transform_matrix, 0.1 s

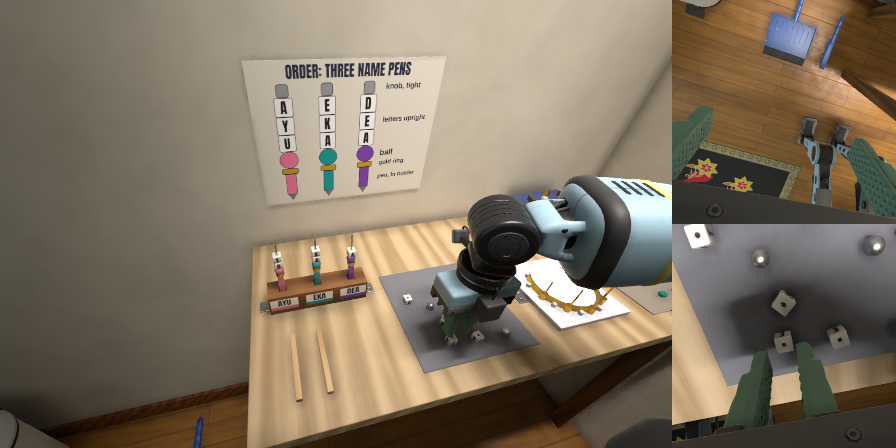R 413 -309 51, -1 0 -100, -10 -99 0, 21. L 489 381 245, 0 0 -100, 0 -100 0, 110. Base. Head -18 36. Camera 222 -27 465, 77 -25 -59, -31 -95 0
right matrix: 0.995 -0.100 -0.007 0.413 -0.100 -0.995 0.000 -0.309 -0.007 0.000 -1.000 0.051; gripper: 0.021
left matrix: 1.000 0.001 0.002 0.489 0.001 -1.000 0.000 0.381 0.002 0.000 -1.000 0.245; gripper: 0.110
base: 0.000 0.000 0.000
head: -0.315 0.630

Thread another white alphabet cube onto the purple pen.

right matrix: 0.995 -0.101 -0.008 0.413 -0.101 -0.995 0.000 -0.309 -0.008 0.001 -1.000 0.047
left matrix: 1.000 0.001 0.001 0.489 0.001 -1.000 0.000 0.381 0.001 0.000 -1.000 0.245
